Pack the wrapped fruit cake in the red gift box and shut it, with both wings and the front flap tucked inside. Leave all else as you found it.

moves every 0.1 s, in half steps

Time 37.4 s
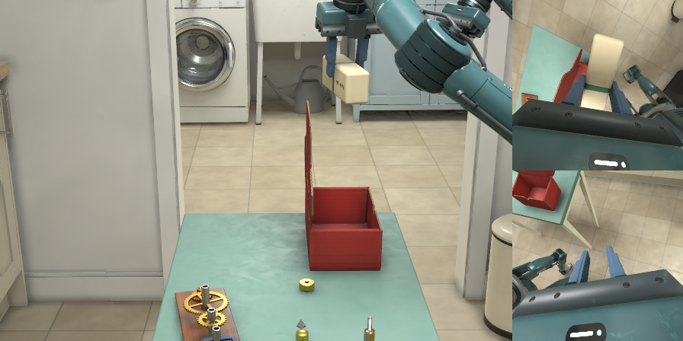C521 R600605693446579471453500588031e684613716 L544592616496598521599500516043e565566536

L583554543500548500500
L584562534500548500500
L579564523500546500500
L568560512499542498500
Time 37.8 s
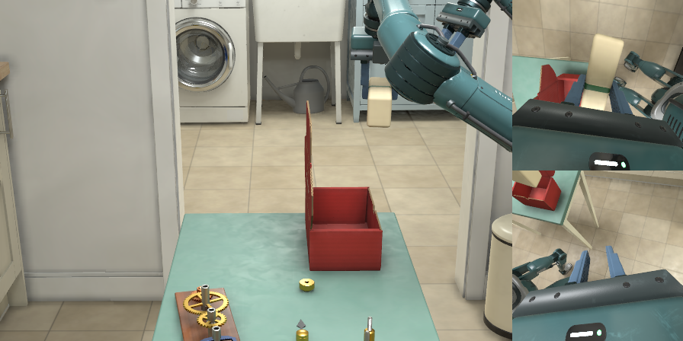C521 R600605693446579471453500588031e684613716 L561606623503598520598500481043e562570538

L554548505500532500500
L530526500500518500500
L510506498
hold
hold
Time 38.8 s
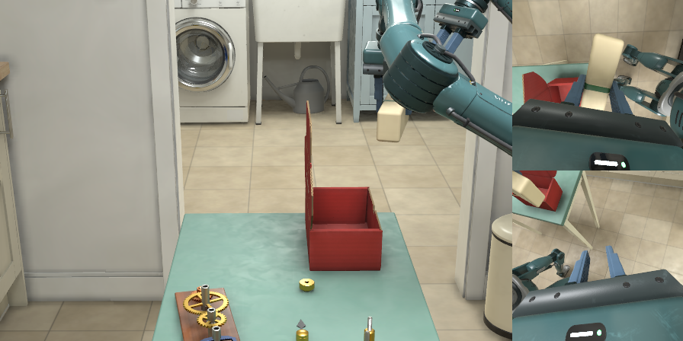C521 R597605691446579470451500587031e681613716 L566611620505598520596500473043e562573535

B490506551
B488507562
B486508569
B486508572
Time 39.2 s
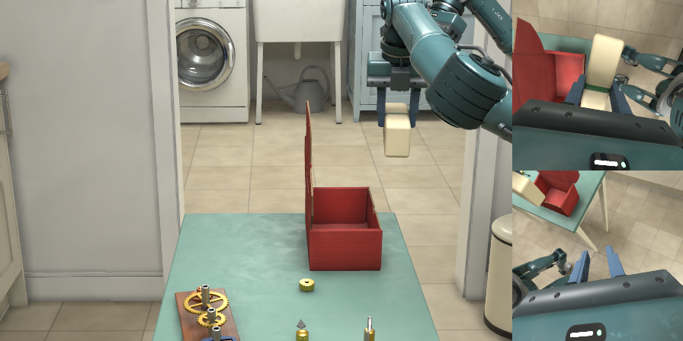C521 R583605672452579461437500577031e660613712 L564611597502598520600500490043e575573513

B486508573
L500498500 B487508568
B488507560
B490505549
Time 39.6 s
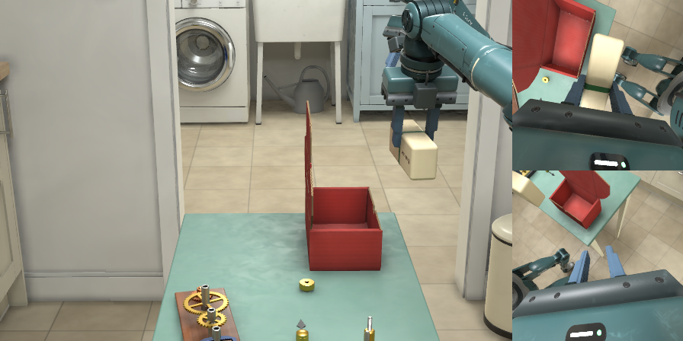C521 R570605648461579452422500563031e638613703 L567611571498598521599500510043e594573491

B493504536
B497502520
hold
hold
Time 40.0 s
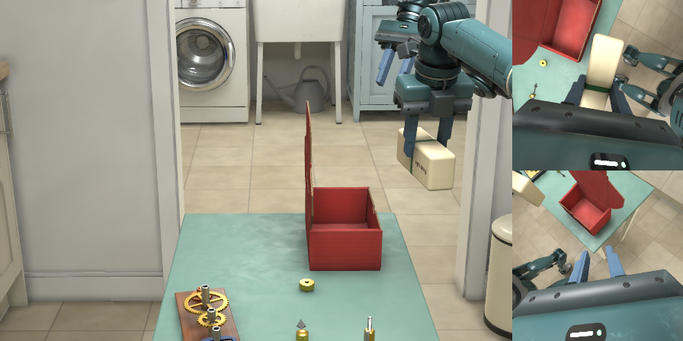C521 R567605639465579450418500557031e631613699 L569611562496598520598500518043e602573484

hold
hold
hold
hold
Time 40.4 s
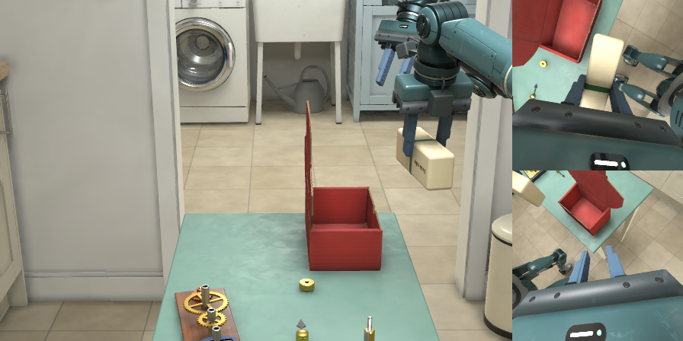C521 R567605640465579450418500557031e631613699 L569611563496598520599500517043e602573484

L484512483498502512500
L466526462498504525500
L452538444498506536500
L445544437498508540500
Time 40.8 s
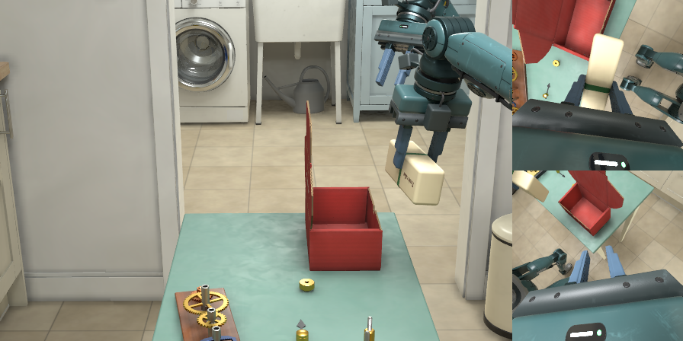C521 R567605640465579450418500557031e631613699 L563616556481596519598516514043e604575477

L441548434496508543500
L441546434497508545500
L441546434497508545500
L442546435497508545500e533540445
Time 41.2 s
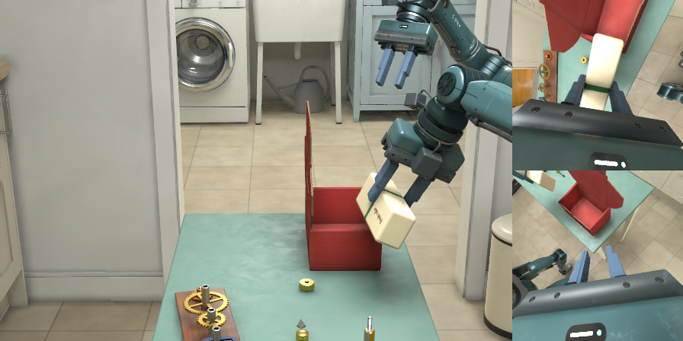C521 R567605640465579450418500557031e631613699 L550627541453586519588547508043e610584464

L446554440495506545500
L453562450495506545500
L466572467496506543500
L479574481498508540500
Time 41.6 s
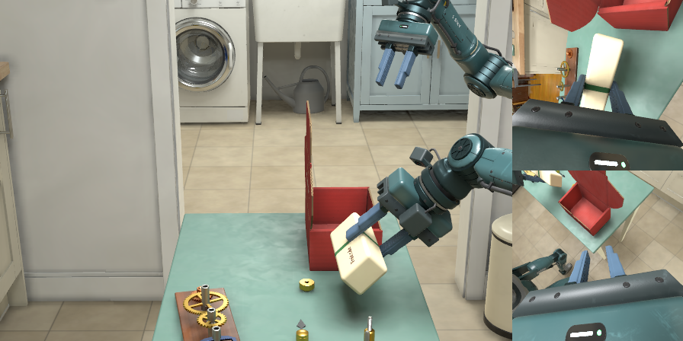C521 R567605640465579450418500557031e631613699 L540640531428567519569573502043e616595454

L492568492499506524500
L499554498499502509500
L498534501
L498520501
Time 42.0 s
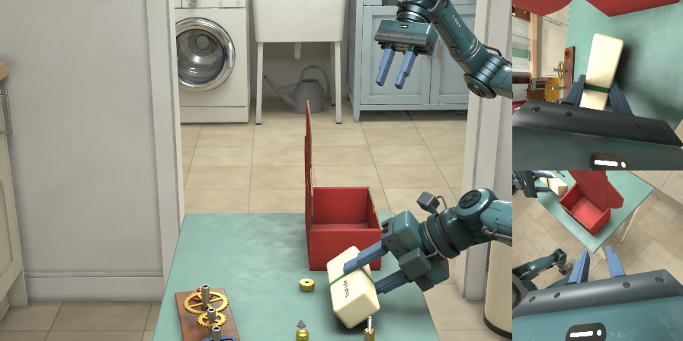C521 R567605640465579450418500557031e631613699 L539652530422559521560580500043e616604452

L500508500
L502504499500500500516
L500500500
hold
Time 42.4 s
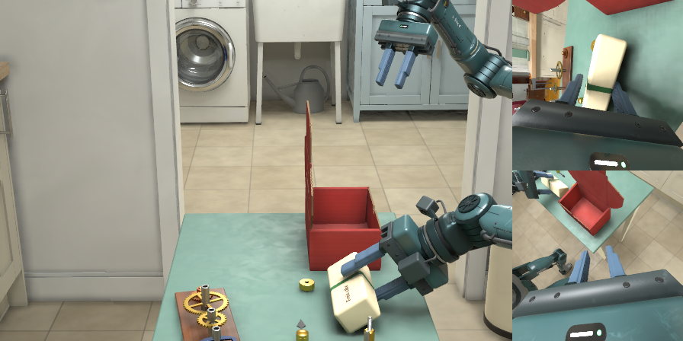C521 R567605640465579450418500557031e631613699 L539654530422559521560580500057e615604452

hold
L502500499
L515492500
L530482500500498500527e513486490
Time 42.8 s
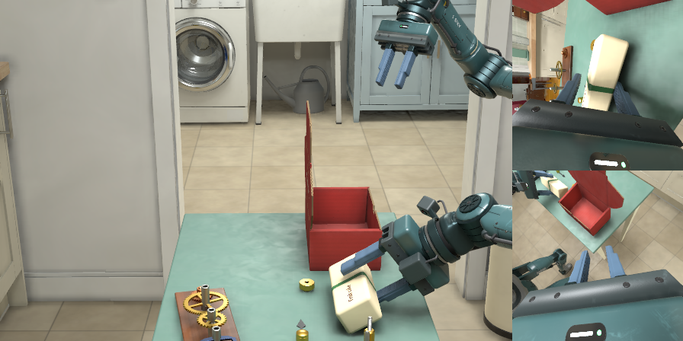C521 R567605640465579450418500557031e631613699 L540653530422559521560580500059e616604452

L546472500
L549468499501500497500
L537466495505502485500
L519468494507504471500
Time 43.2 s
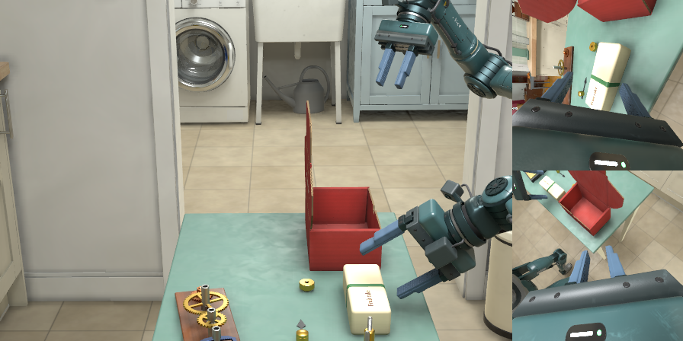C521 R567605640465579450418500557031e631613699 L549647529424562522564577501086e621601449

L499480494510506461500
L485494491511506454500
L480504489512506451500
L478508490513506453500
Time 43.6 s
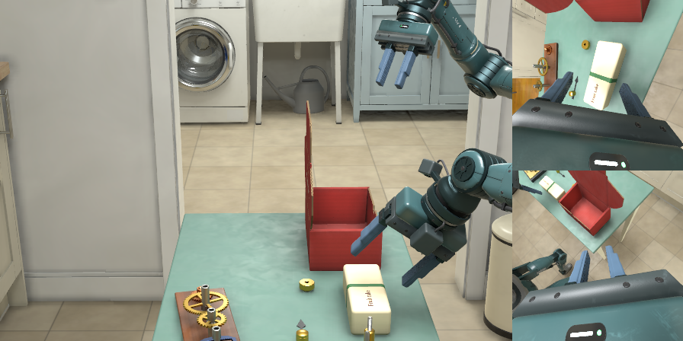C521 R567605640465579450418500557031e631613699 L547644527448580529584554503086e621596450

L481508491513506453500
L481508491513508453500e464496528
L482506493513508453500
L482504493512506456500
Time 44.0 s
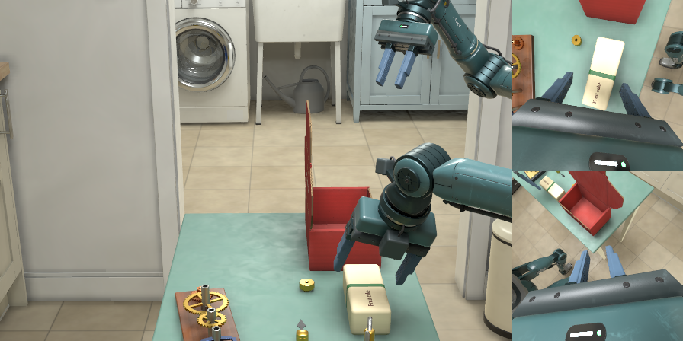C521 R567604640465579450418500557031e631613699 L543646525479589539598522502086e613596456

L483502492510504461500
L488502492509504470500
L494500496506502484500
hold
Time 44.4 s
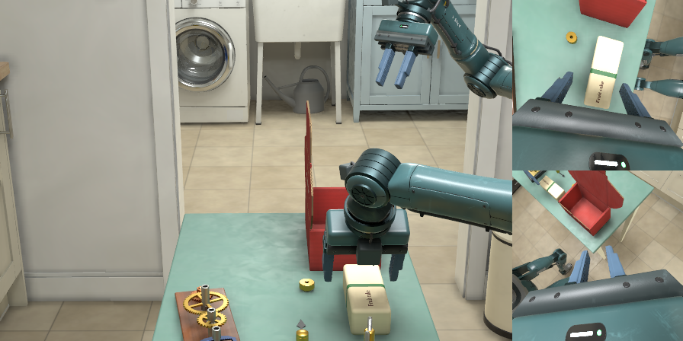C521 R567605640465579450418500557031e631613699 L540646524500589546600500500086e607598462

hold
L511514506498502501497
L521526513
L516532517500502500500
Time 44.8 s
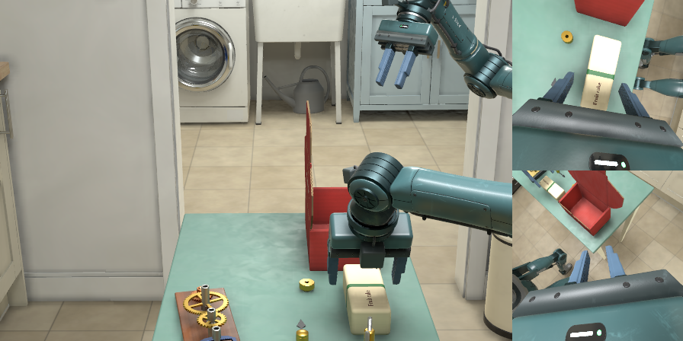C521 R567605640465579450418500557031e631613699 L542649525500589545600500499083e607599461

L505532517500502500497
L500538522
L500540520500500500497
L500532515
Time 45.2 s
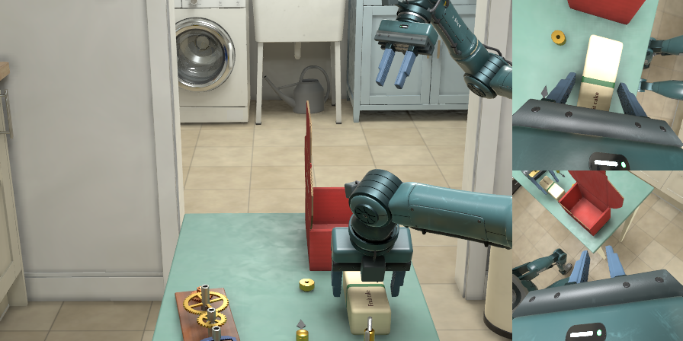C521 R567605640465579450418500557031e631613699 L543657529501589545600500498077e605602462

L500522511500500500497
L501510506
L501502502500500500497
hold
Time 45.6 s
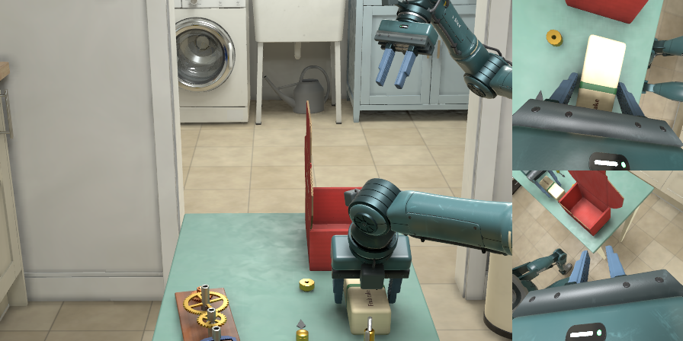C521 R567605640465579450418500557031e631613699 L543660531501589545600500498071e605603463

L500500500500500500497
hold
L500500500500500500497
hold
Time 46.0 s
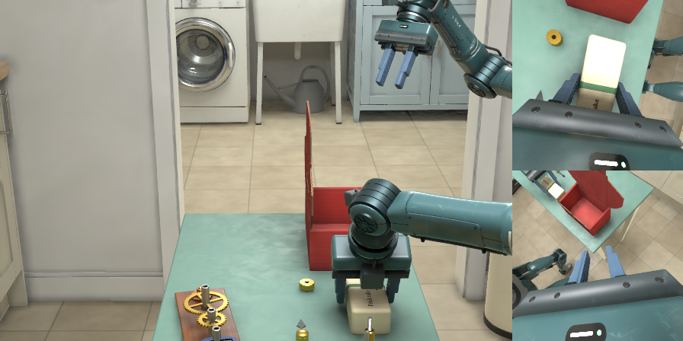C521 R567605640465579450418500557031e631613699 L543660531501589545600500498065e605603463

L500500500500500500497
hold
L500500500500500500497
hold
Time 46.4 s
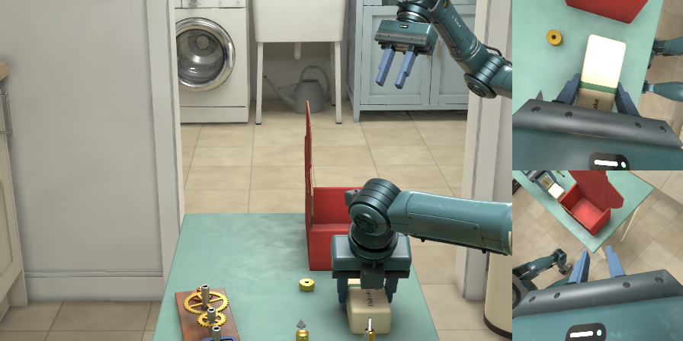C521 R567605640465579450418500557031e631613699 L543660531501589545600500498059e605603463

L500500500500500500497
hold
L500500500500500500497
hold
L500500500500500500497
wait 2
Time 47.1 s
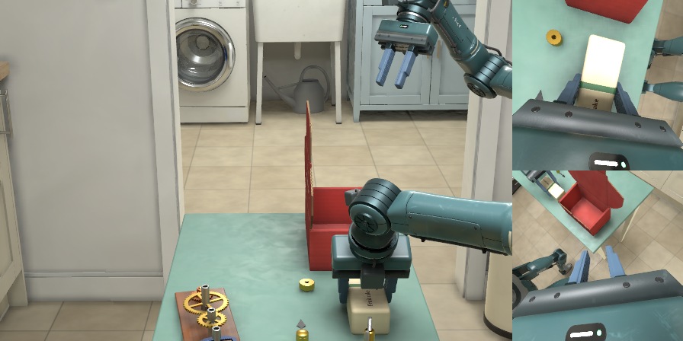C521 R567605640465579450418500557031e631613699 L543660531501589545600500498056e605603463

R480502493504492498500 L500484500
R455502486507482497500 L502464499
R437504479509474496500 L503432501e506468499
R427504477512472497500 L506408499e509458501
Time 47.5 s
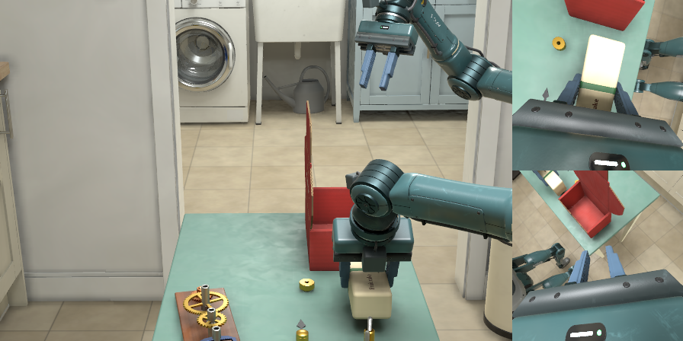C521 R557605637474582449411499545031e620612693 L544650531501589545600500498056e605600463

R424506474514470496500e426470443 L508394503e508456503
R421508473514470496500e437452444 L508396509e504458509
R422510475514470496500e444450439 L507406532500498500500e494460522
R424514476514470496500e444452430 L507422558e484464535
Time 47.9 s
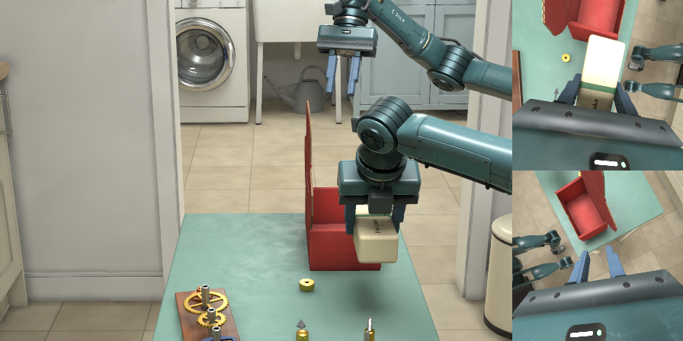C521 R540607631488587453403499524031e606604680 L545629535500589545600500499056e606591465

R424522474514470498500e445454421 L505452583e475470548
R428526474513470499500e448460413 L503480594e471478554
R440530478510474498500 L504496601e469484559
R455528482510480498500 L503500603e467486566
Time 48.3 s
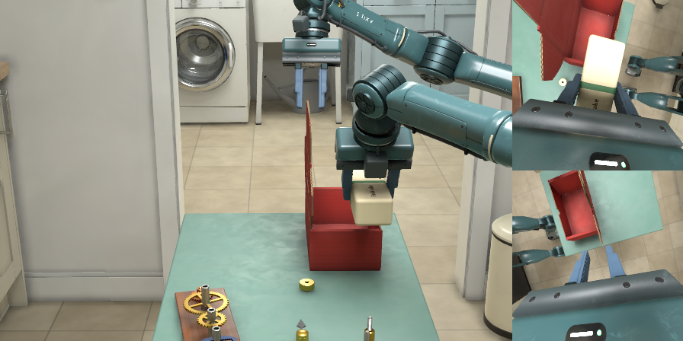C521 R527613626499591459400500503031e595596662 L546626555501589545600500499056e600585476

R474518489506488499500 L502502606
L500504602
L493512601
L486520595500498500500
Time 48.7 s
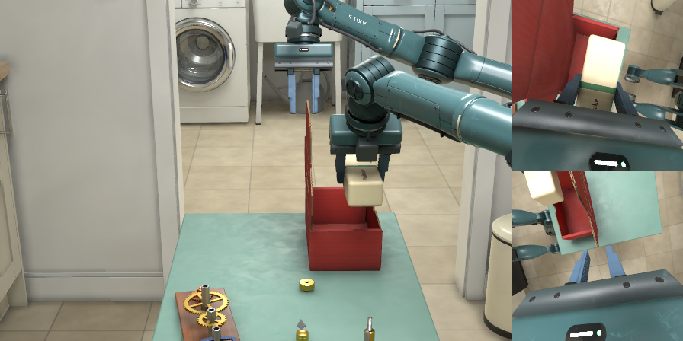C521 R525614625500592461400500500031e592594655 L545628577500589545600500499056e593584492

L480528580
L479528557
L485518530
hold
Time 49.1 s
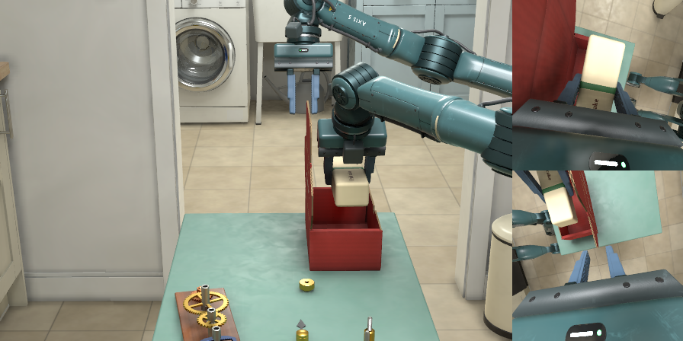C521 R524614625500592461400500500031e593594655 L541633588500589545600500500056e589588505

L499498498
hold
L499502498
L497518499
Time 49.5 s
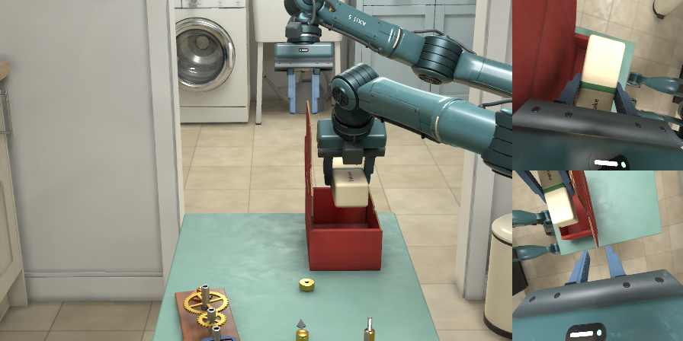C521 R524614625500592461400500500031e593594656 L541633588500589545600500500056e589588505

L496536500
L496556500
L496564500e494526496
L497568497e493526499
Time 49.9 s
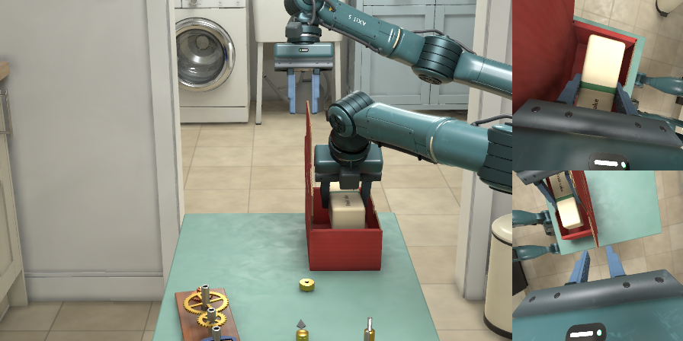C521 R524614625500592461400500500031e593594656 L540646588500589545600500500056e588593504

L497564499
L498554501
L500542500
L500528500
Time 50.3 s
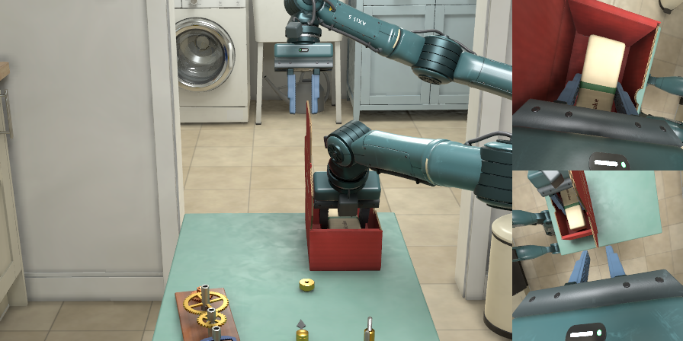C521 R524614625500592461400500500031e593594656 L540657588500589545600500500056e587598504

L499518498
L500508500
hold
hold
L500500500500500500512
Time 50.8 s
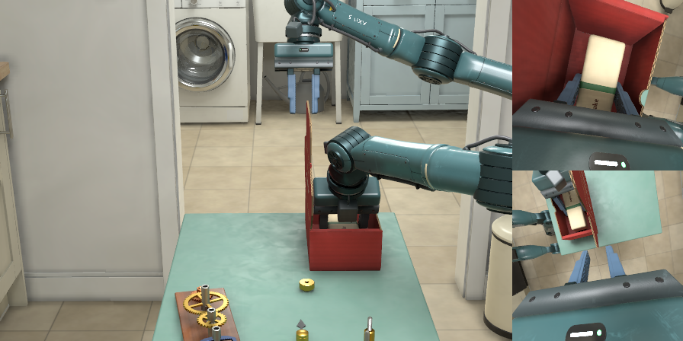C521 R524614625500592461400500500031e593594655 L540659588500589545600500500056e587600504

hold
hold
hold
L501490497
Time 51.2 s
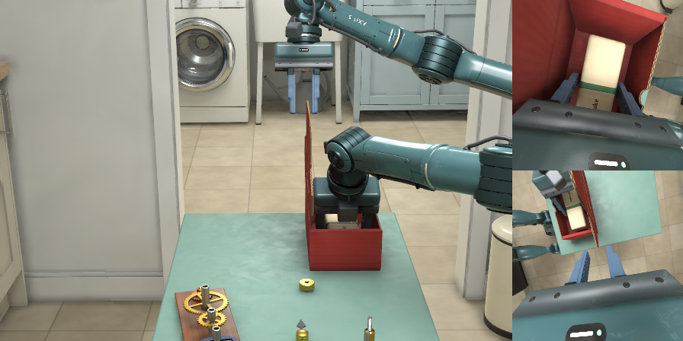C521 R524614625500592461400500500031e593594656 L540659588500589545600500500068e587600504

L502470495
L502440490
L503414488502500499500
L503402477506500499497
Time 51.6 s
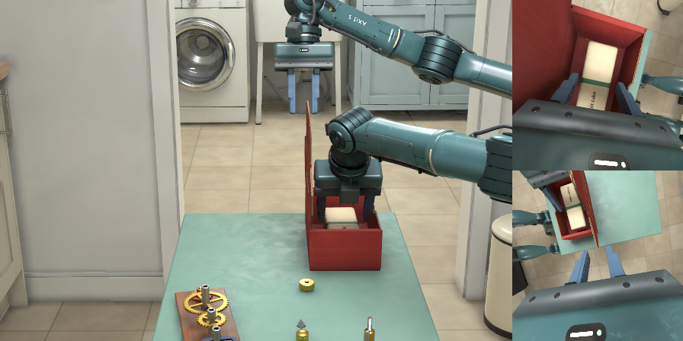C521 R524614625500592461400500500031e593594656 L540647586500589546600500500068e588594502

L502404458515500500500
L501420436520500500497e523482425
L501442415522500500500e527498410
L501460406521502498497e530510411
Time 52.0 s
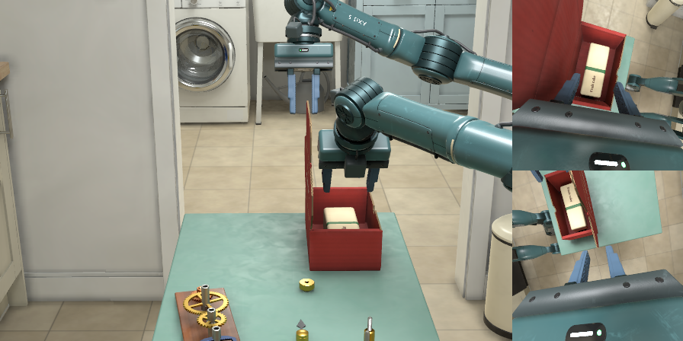C521 R524614625500592461400500500031e593594655 L541630573499583556600500500062e593591487

L499468400519502498500
L496468399520500500497
L493470401520500500500
L475476406521500498497
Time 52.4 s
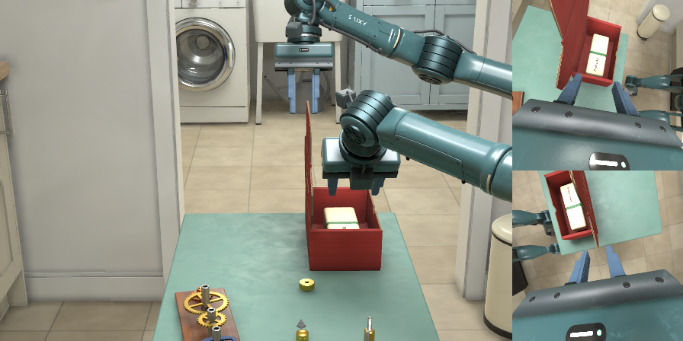C521 R524614625500592461400500500031e593594656 L540623552500573568600500500056e600595470

L448486418521500498500
L431498440519500498497
L431506464515500500500
L447508483509500501497
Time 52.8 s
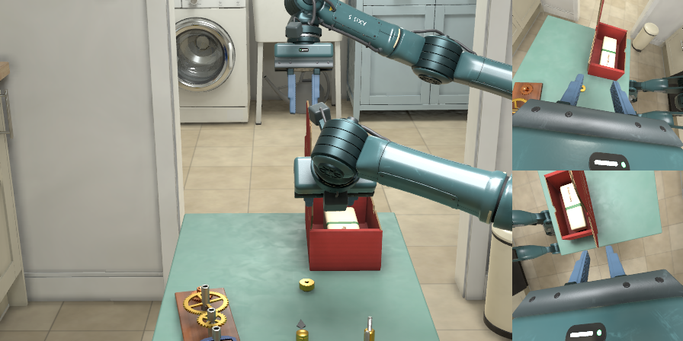C521 R524614625500592461400500500031e593594656 L528622538500563578600499500050e598601472

L474506496504500500500
L494502501501500502497
hold
L500500500500500500497
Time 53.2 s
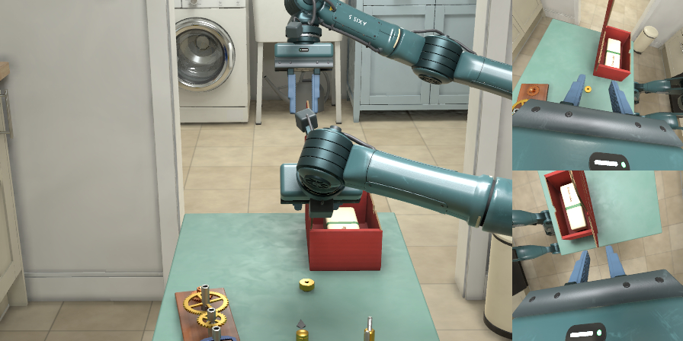C521 R524614625500592461400500500031e593594656 L525623538500562579600500500044e596602475

L500500500
L500500500500500500497
hold
L500500500500498500497
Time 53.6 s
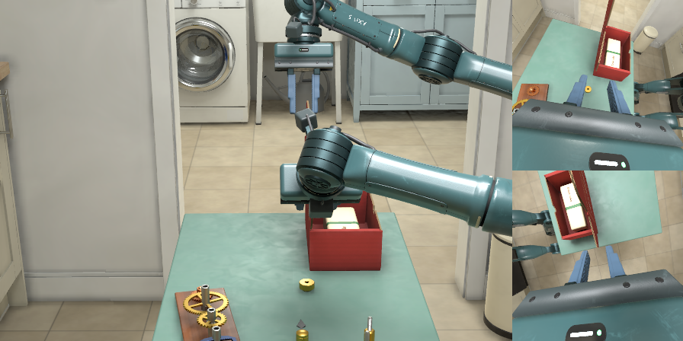C521 R524614625500592461400500500031e593594656 L524623538500561579600500500038e596602475

hold
R501506497 L500502504500500500497
R502520490 L500512520
R503536481500498500500 L498524536
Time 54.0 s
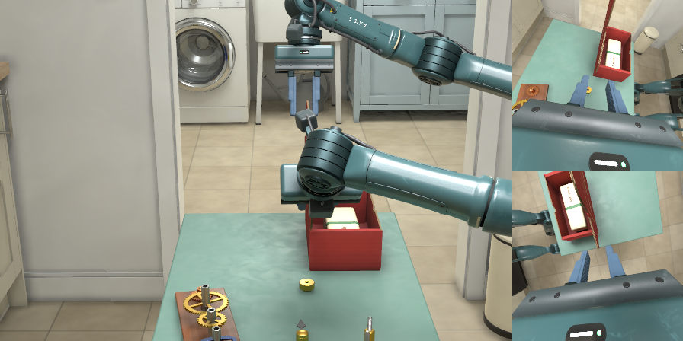C521 R525616624500592461400500500031e593595657 L524624539500561579600500500032e596602475

R502550475 L500532546
R502556473500498500497 L499534548500500500497
R500552478 L499532544e493506514
R499542483500500500497 L500528535500500500497
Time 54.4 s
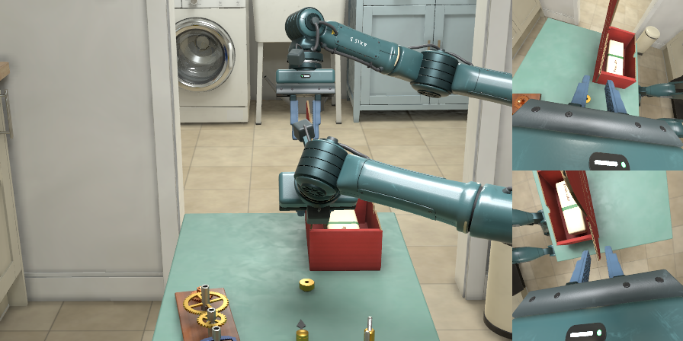C521 R525627619501592461400500498028e593603660 L524631549500562579600500500029e594605478

R501530487500500500497 L501518523
R501518491500504500497 L503514516500498500497
R503510497500512500497 L506506508500488500500
R508502499500522500497 L510502502500478500497
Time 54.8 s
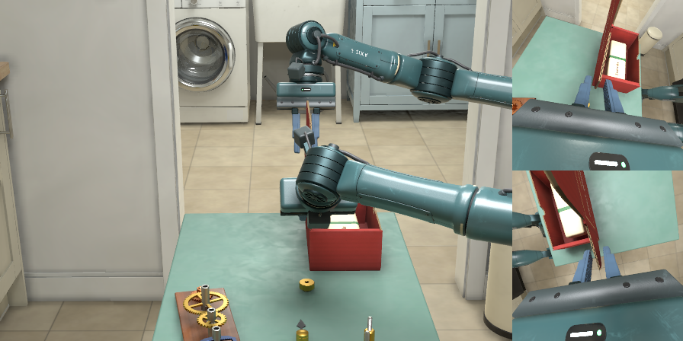C521 R526632617499592461400500502022e593606661 L525634553498562579600500503023e594605477

R513498499498532501497 L515498500500468500500
R513498499498536501497 L518500501500464500497
R513500499500538500497 L517500504500462500500
R511500495500538500497 L518500506500462500497
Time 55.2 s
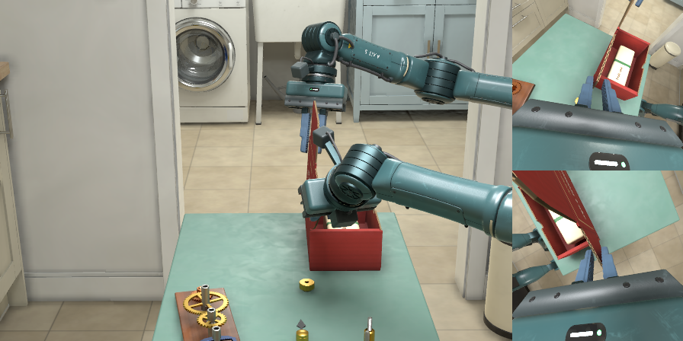C521 R528631616489592462404500527016e597608669 L528634553478562575596500528017e601602467

R513500495500538500497 L518500507500462500500
R513500495499538498497 L517500508499462498497
R512500493499538498497 L515500511499462498500e521436498
R509500492498538501500 L515500511502462499497
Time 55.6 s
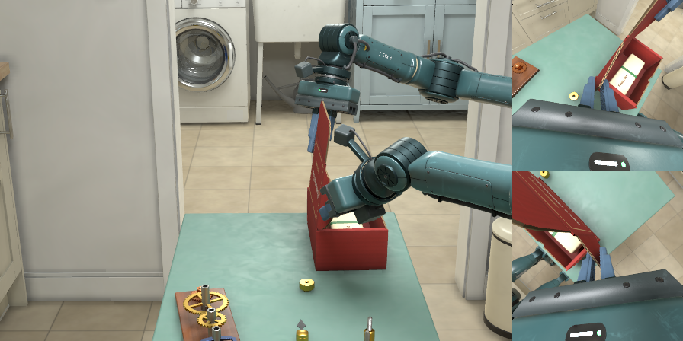C521 R531631615480592467415500553010e600609673 L531634555458562566584501554012e606592464

R509500492498538501497 L514500512502462499500
R508500492500536500500 L511502511499464498497e508432529
R506500493500536500497 L511502511499464498500e502458525
R508502492500536500500 L509502507500462500500e493482520
